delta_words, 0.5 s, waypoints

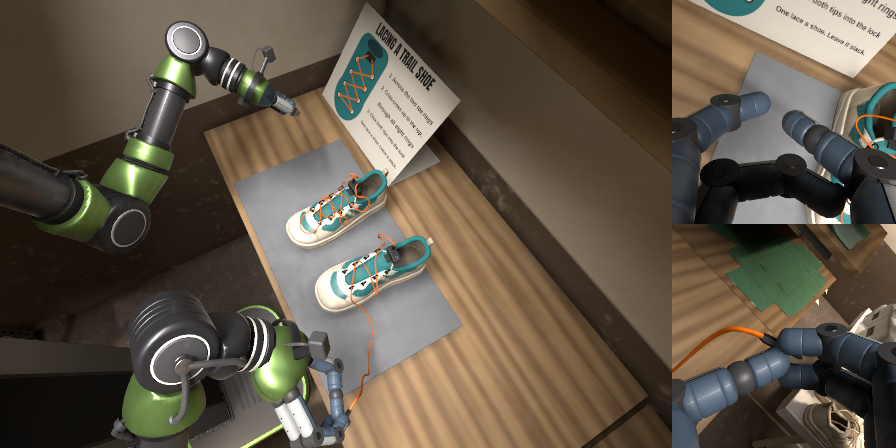R 9 462 -68, 65 41 -64, -32 -62 -72, 0, tips 0 -6 128, 12 5 131, -12 3 129. L -102 559 547, 56 78 26, 66 -23 -72, 0, tips 0 8 145, 12 -17 147, -12 22 98. Base. Camera 800, 0 91 41, 100 0 0

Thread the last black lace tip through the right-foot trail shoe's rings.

R left 4 up 62 away 20 tipnear 15 ccw 14 tipright 12t500504498i500495498m500497498 L right 1 up 1 near 1t500500500i500500500m500500500 B500500500
